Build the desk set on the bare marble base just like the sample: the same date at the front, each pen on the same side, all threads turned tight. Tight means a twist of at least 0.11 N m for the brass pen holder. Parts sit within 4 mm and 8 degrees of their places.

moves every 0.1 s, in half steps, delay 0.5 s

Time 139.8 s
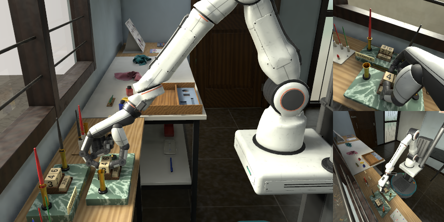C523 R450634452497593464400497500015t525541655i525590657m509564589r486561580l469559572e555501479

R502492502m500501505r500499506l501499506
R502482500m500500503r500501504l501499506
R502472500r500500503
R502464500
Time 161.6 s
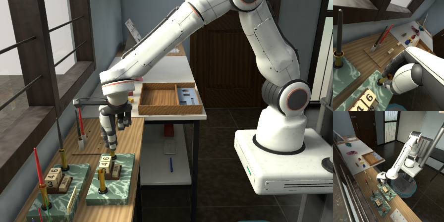C523 R452626479501600501472500596003t521553676i534578678m509576678r486559588l469558579e550504468

Rt505500499i498505500m496496500
Rt504499499i500505500m496498500
Rt498495500i506502500m497505500
R502500500t488493500i513495500m499514500
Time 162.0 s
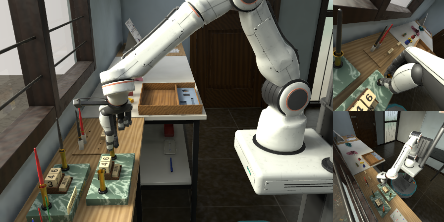C523 R452626480501600501472500596000t532555677i526583679m508567678r486559588l469558579e550504468

Rt480495500i515488500m503519500
Rt482499500i510487500m506516500
Rt491504499i502489499m506506499
Rt500510498i495492498m504496498
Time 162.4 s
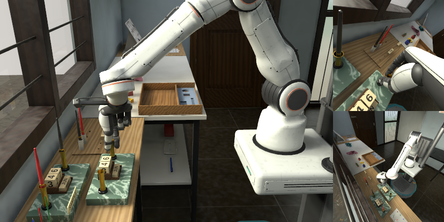C523 R452626480501600501472500596000t536555676i524588678m504563678r486559588l469558579e550504468

Rt504513498i493492498m503491498
Rt507511498i495497499m501490497
Ri497499499m499491497
Rt507510497i497499498m497490497
